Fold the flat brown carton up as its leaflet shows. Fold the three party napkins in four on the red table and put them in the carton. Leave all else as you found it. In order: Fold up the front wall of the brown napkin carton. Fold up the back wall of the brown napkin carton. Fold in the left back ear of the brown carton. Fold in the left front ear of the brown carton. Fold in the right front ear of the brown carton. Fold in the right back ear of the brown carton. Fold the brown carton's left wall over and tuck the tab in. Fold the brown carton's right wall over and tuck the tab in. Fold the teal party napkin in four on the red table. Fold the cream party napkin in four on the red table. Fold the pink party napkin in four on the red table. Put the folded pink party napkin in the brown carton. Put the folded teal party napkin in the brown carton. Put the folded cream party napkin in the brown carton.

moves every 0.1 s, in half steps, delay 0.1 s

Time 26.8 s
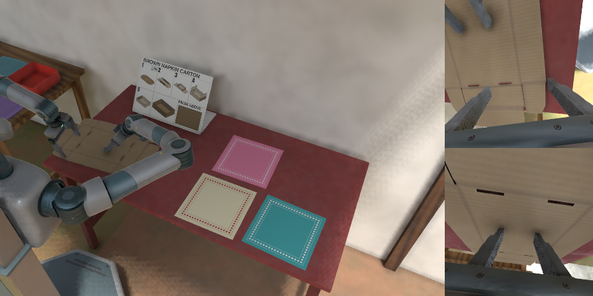C545 R368837588439576522467500406064e465772512 L322827578508597521468523408120e235746589

L408488529516500497500
L409488527516500495504e391506453
L406488528516500495500e387508446
L412488530514500496500
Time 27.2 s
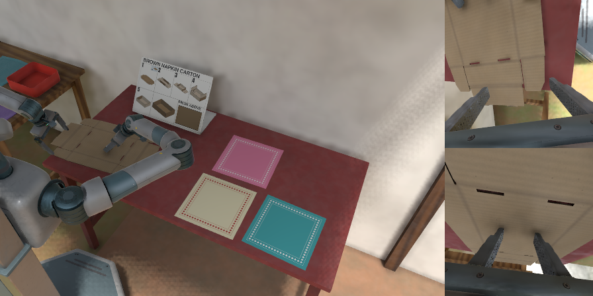C545 R368837588439576522467500406064e465772511 L308825583511595530469532410128e217748582

L437492524509500497500
hold
L487500506
hold
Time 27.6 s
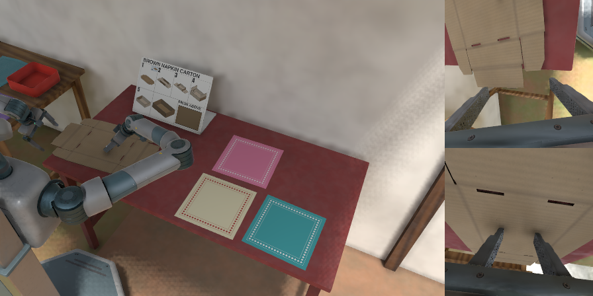C545 R368837588439576522467500406064e465772511 L298823586513593535469537412128e207750577

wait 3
R496520499
R496516499
R496514499
R492510499
R487510502
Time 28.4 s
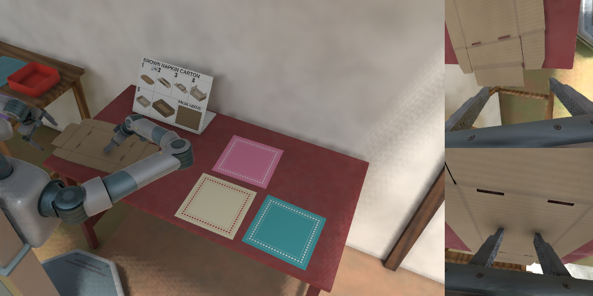C545 R368837588439576521467500406064e465772512 L298823586512593535469537412128e207750577

R477510505
R470508509
R461508510
R454508512
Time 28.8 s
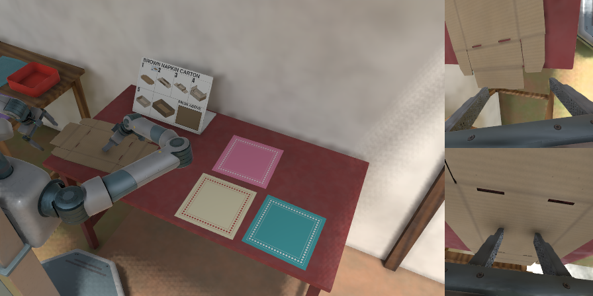C545 R365837589439577521467500406065e463771514 L298823587512593535469537412128e207750577

R449508513
R447508514
R446508516
R448508517
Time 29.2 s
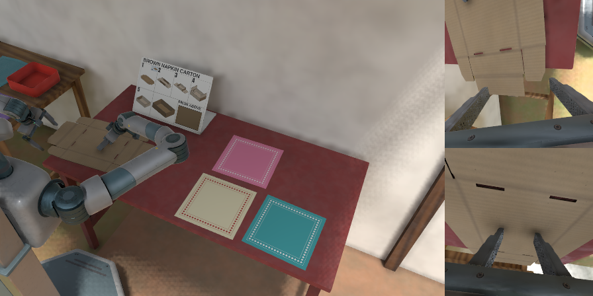C545 R357837592439577521467500406065e458771520 L298823587512593535469537412128e207750577

R448508517
R448508517
R449508515
R449508513
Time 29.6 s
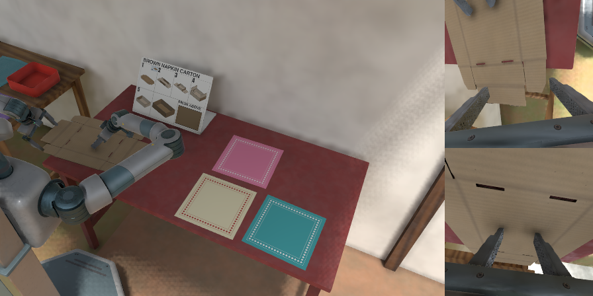C545 R350837594439577521467500406065e453771525 L298823587512593535469537412128e207750577

R456508513
R460508512
R468508508
R475508506
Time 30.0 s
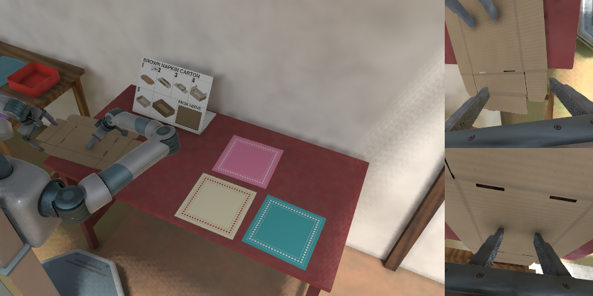C545 R344837596439577521467500406065e449770529 L298823587512593535469537412128e207750577

R482508503
hold
hold
hold
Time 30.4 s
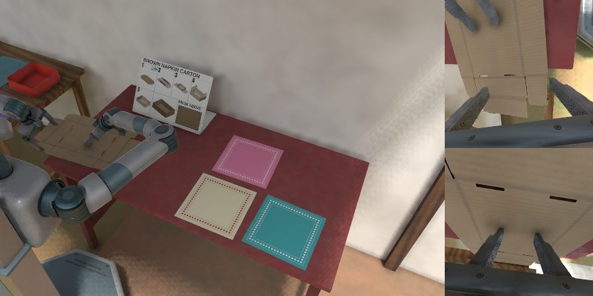C545 R342837597439577521467500406065e448770530 L298823586512593535469537412128e207750577

R496510499
R496514499
R496520499
R496524499
R496528499
R496530499
hold
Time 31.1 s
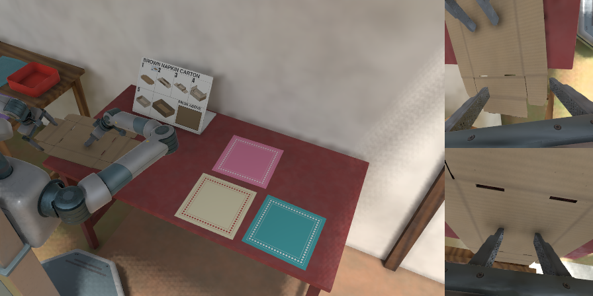C545 R342837597439576522467500406065e448771530 L298823586512593535469537412128e207750577

hold
R496532499 L500520500499500502500
L501538498497500501500
L501552496497502503500
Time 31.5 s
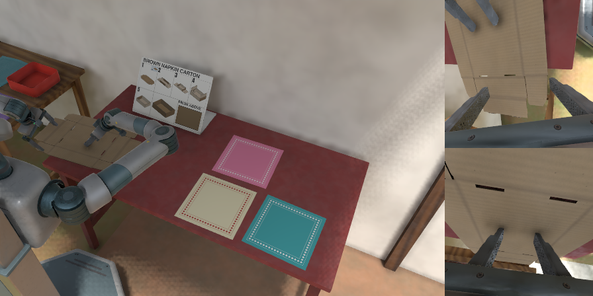C545 R342837597438576522467500406065e448772530 L298824586512593535469537412128e208751578

L501556496
L502554501497502501500
L504550508
L504546514
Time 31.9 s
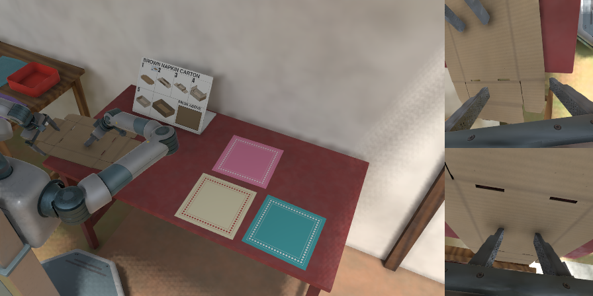C545 R342837597438575522467500406065e448772530 L299832586511594533468535412128e210755580

L503546516
L503546516
L503544516
L503532511
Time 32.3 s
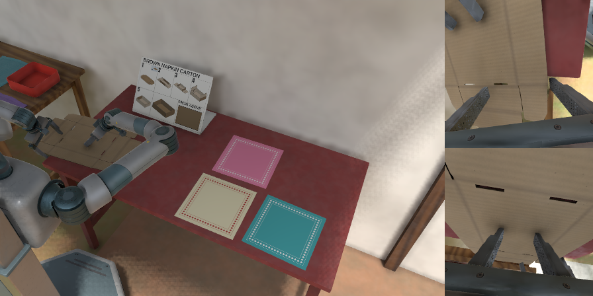C545 R342837597438575522467500406065e448772530 L300839588511594533468535412128e211759581

Le506500502
hold
hold
L497504501
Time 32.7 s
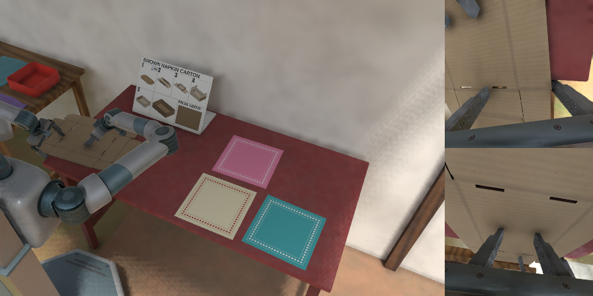C545 R342837597438575522467500406065e448772530 L300842589511594533468535412128e212760582

hold
hold
hold
L497504503
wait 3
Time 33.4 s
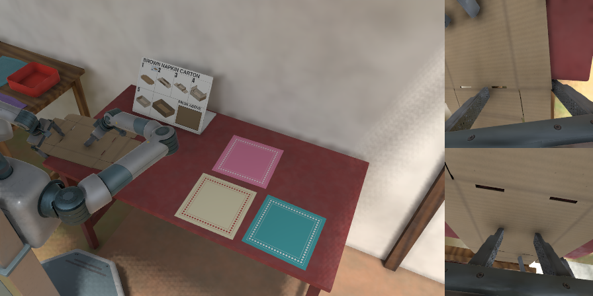C545 R342837597438575522467500406065e448772530 L300843589511594533468535412128e211761582

L503500505499500497500
L506498508
L504494508
L501490503
L500484500
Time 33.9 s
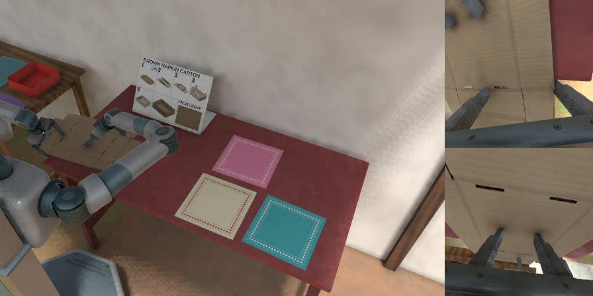C545 R342837597438575522467500406065e448772530 L301841590512594532468535412128e211760582

L498480499
L499476502
L499474504
L501470504
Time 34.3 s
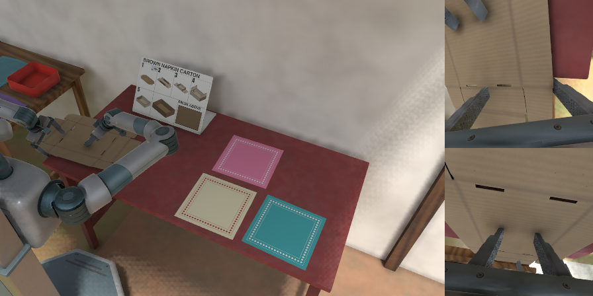C545 R342837597438575522467500406065e448772530 L301838590512594532468535412128e211758581

L502468507
L506466508
L508464509
L513464511
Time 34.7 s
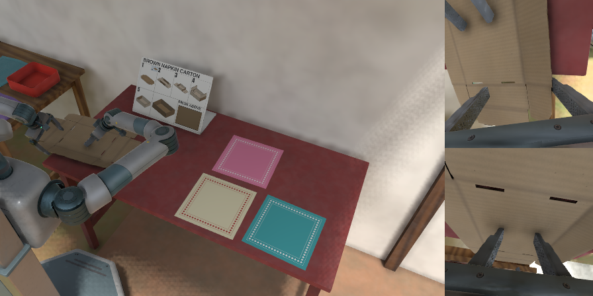C545 R342837597438576522467500406065e448772530 L301833590512594533468535412128e211756581

L517466512
L514476509
hold
hold
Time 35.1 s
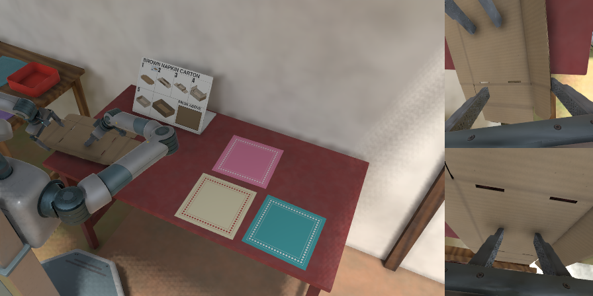C545 R342837597438575522467500406065e448772530 L303828591512594532467534412128e212752581

L503500505
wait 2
L520494504496498501496e527478509
L539490502491498501490
L558488502486498504500
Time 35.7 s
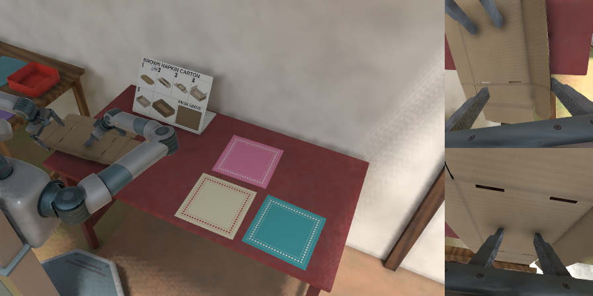C545 R342837597438576522467500406064e448772530 L304827591511594531467533411119e215750582

L568492499482498504493
R495534496 L570494498477498505500
L570496498475498506494
L569500502472498508500
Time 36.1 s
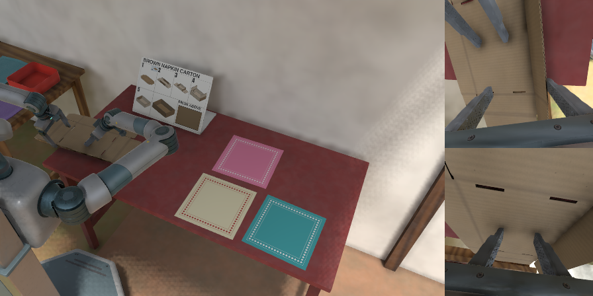C545 R342837597438575522467500406064e448772530 L314825591507598521467522408107e228747587

L566502505472498508493
L560504509472498508500
L551508513475498506500
L541508518e549500512
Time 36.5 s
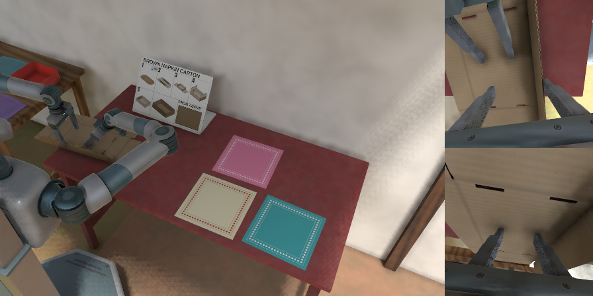C545 R342837597438575522467500406064e448772530 L324825591501600505466505406100e241748591

L532508523
L523508527
L518510527
L515512526
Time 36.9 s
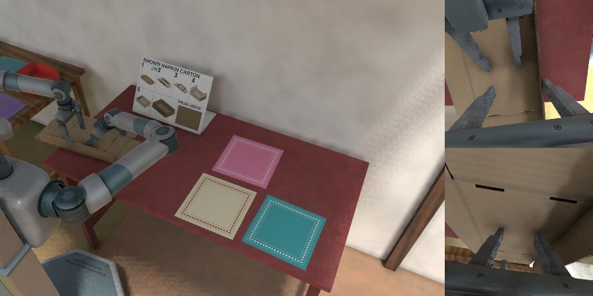C545 R342837597438575522466500406064e448772530 L329826594500600499466499406101e246748592

L511512525
L506512519
hold
hold
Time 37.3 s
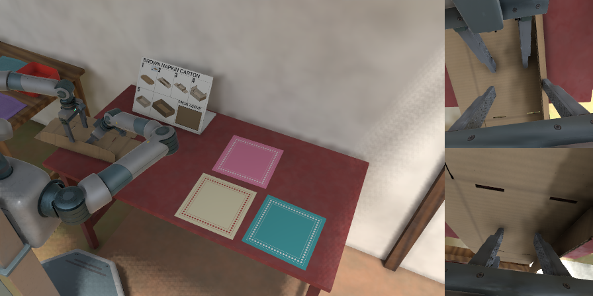C545 R342837597438575522466500406064e448772530 L331827597500600499466499406100e247749593

hold
hold
L496502494
L491500482
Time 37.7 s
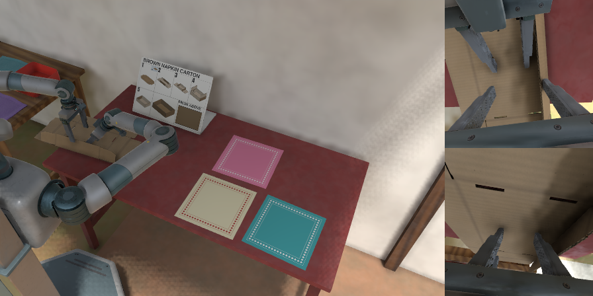C545 R342837597438575522466500406064e448772530 L331827597500600499466500406100e247749593

L487498470
L485500463502500501500
L483502463
L483506463
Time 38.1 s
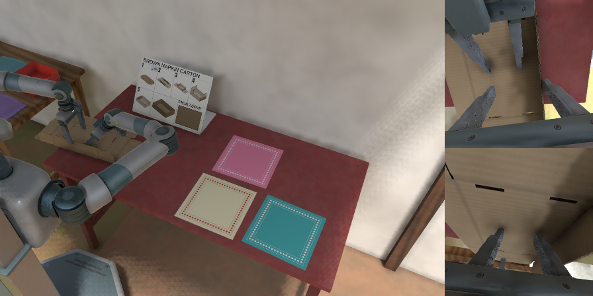C545 R342837597438575522466500406064e448772530 L329826592500600500466500406100e245748592

L485512463e489492496
L486514466e491492497
L489512475
hold
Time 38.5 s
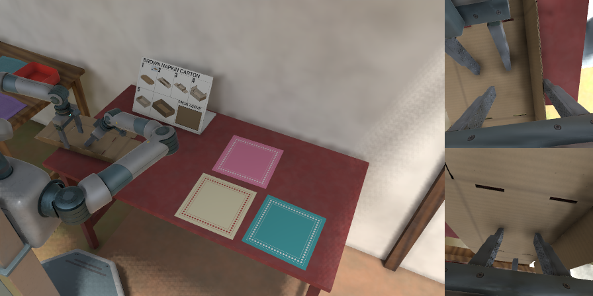C545 R342837597438575522466500406064e448772530 L327828586500600501466501406100e243748592

hold
hold
hold
L491506497
R495532496 L482508492498502499490
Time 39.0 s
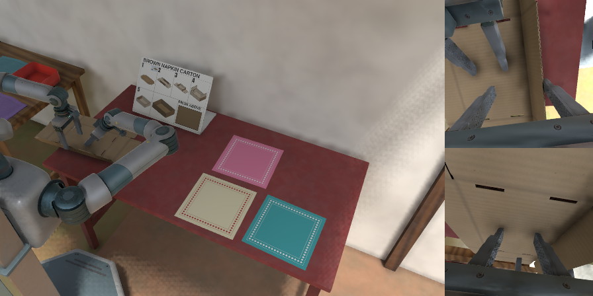C545 R342837597438575522466500406064e448772530 L327828585500600501466500406100e243748592

R495526496 L466510493
R492518497497498495482 L453508497498502499482
R480518504 L445506501
R465520510497500495472 L444504505
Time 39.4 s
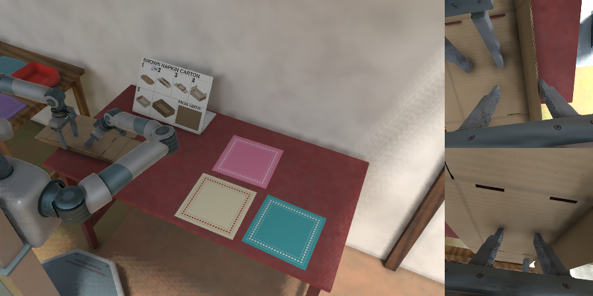C545 R342837597439576522467500406048e447771531 L322829584500600500466500406080e236749591

R451522515 L459502503
R447524514497500495500
R459526510
R475530504
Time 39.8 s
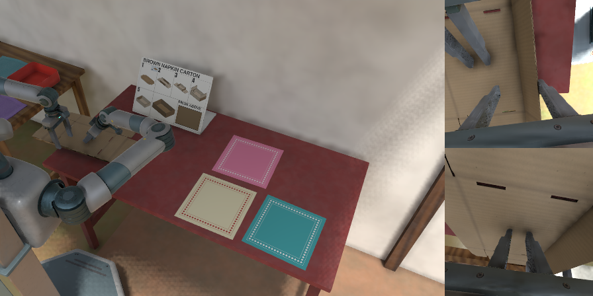C545 R336837600440577521467500406029e442770535 L316829585500600499466500406080e231750589

R487532502499500497500
hold
hold
hold
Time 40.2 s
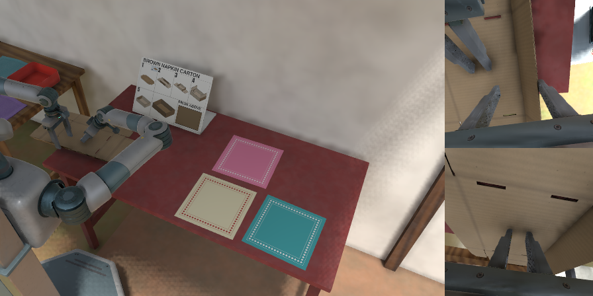C545 R335837600440577521467500406029e441770536 L316829585500600499465500406080e232750589

hold
R492530499
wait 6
L499496510502500501490
L502490520
L506488532503502499500
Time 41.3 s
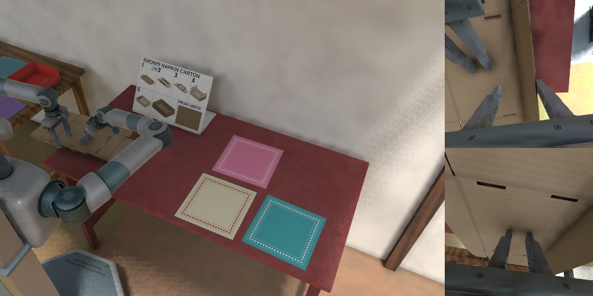C545 R335837600440577521467500406029e441770536 L316828586500600500465500406070e232749589

L510490539e513488500
L513494544
L514500547500500500500
L515508545
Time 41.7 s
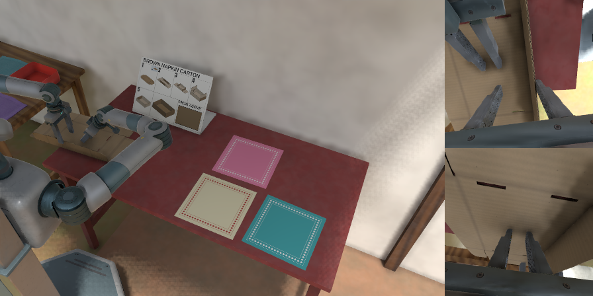C545 R335837600440577521467500406029e441770536 L318826592500600500465500406071e234749590

L513514542
L512520540
L511524537
L508526532
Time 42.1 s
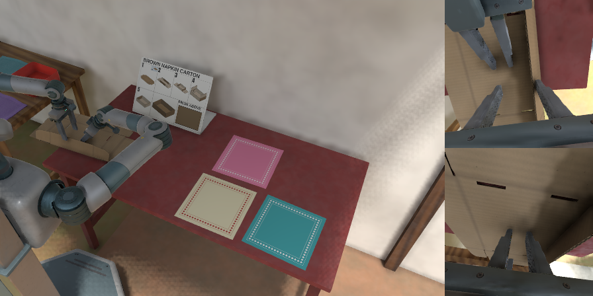C545 R335837600440577521467500406029e441770536 L320828598500600500465499406071e237750591

L506528527
L506526521
L503524518
L503524516
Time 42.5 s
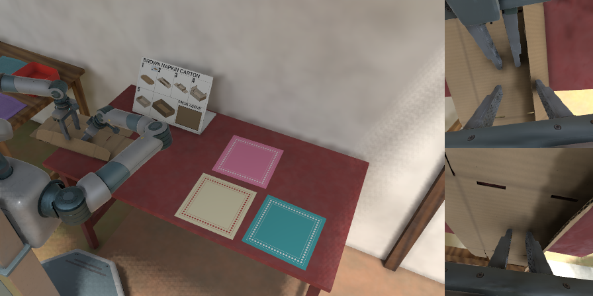C545 R335837600440577522467500406029e441770536 L322831601499600499465499406071e238752592

L501526515
hold
hold
hold
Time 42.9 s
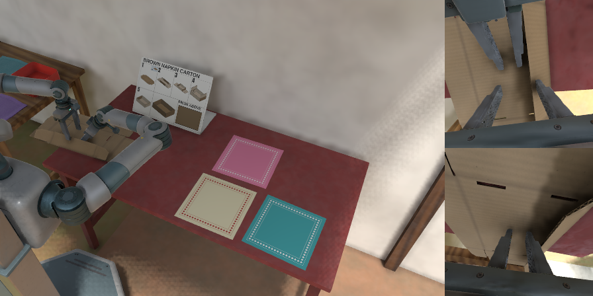C545 R335837600440577522467501406029e441770536 L322832601499600498465498407071e239753592

hold
hold
hold
L499516508
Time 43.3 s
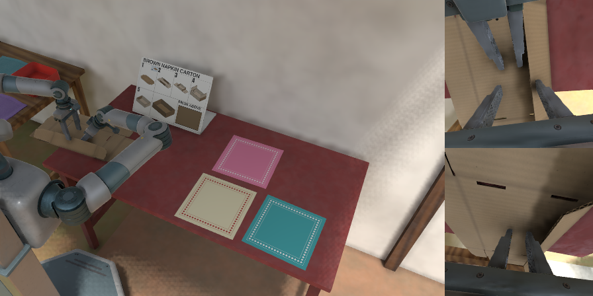C545 R335837600440577522467500406029e441770536 L322832602499600498465498406071e239753592

hold
hold
hold
hold
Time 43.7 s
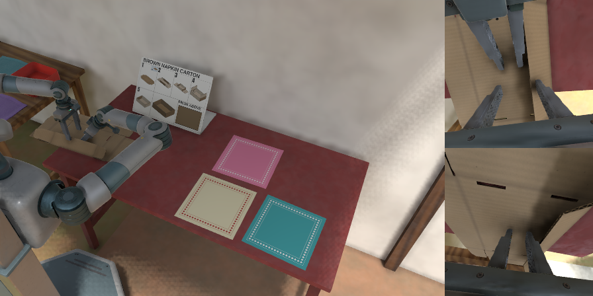C545 R335837600440577522467500406029e441770536 L322832602499600498465498406071e239753592

hold
hold
hold
hold
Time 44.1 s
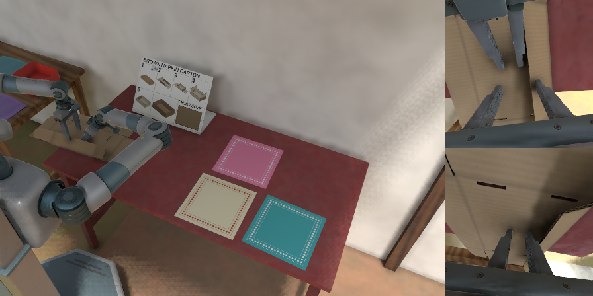C545 R335837600440577522467500406029e441770536 L322832602499600498465498406071e239753592

hold
hold
hold
hold
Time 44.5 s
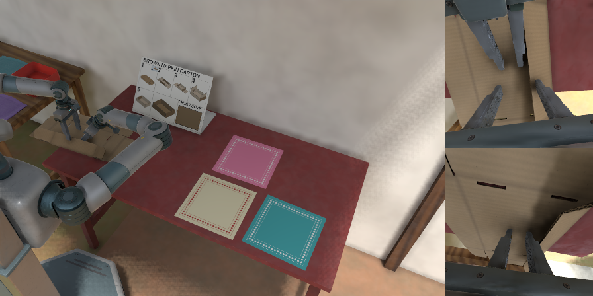C545 R335837600440577522467500406029e441770536 L322832602499600498465498406071e239753592

hold
hold
hold
hold
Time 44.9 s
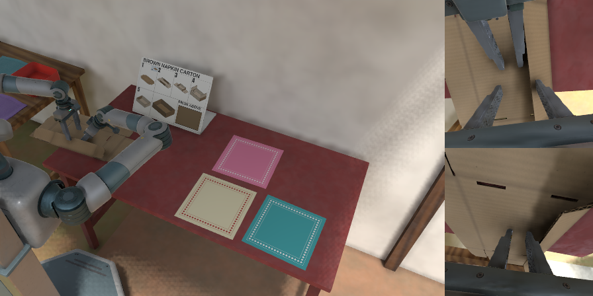C545 R335837600440577522467500406029e441770536 L322832602499600499465498406071e239753592

hold
L499506504507498498500
L498500499508498496500
L496492492
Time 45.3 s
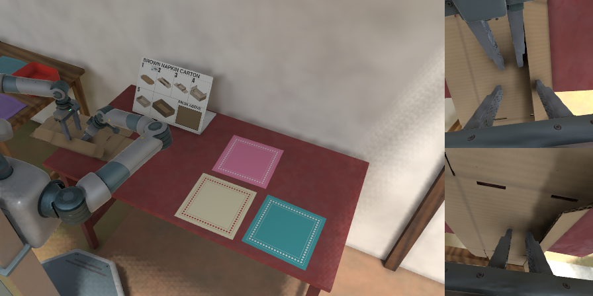C545 R335837600440577522467500406029e441770536 L322832602499600500465500406071e239753592

L492486485e486478491
L489482475
L486480466503500499500
L483482461
